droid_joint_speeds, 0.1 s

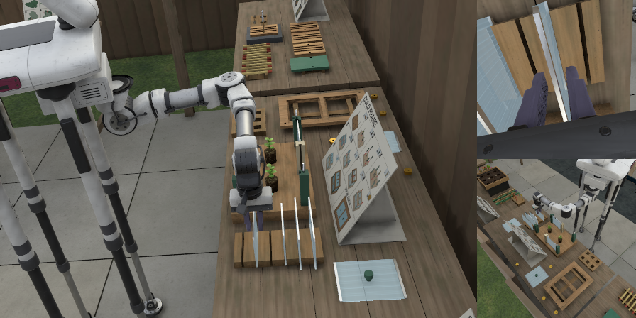R joints 5 96 94 99 84 86 2, 547 -421 103, 0 0 -100, -97 26 0, 22. Torso joints 614. Base. Camera 363 -1466 1058, 13 82 -56, 97 -23 -11

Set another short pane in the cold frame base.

[0.00, -0.01, 0.01, 0.00, 0.01, -0.01, 0.00, 0.80, 0.000, 0.000, 0.000, 0.00]
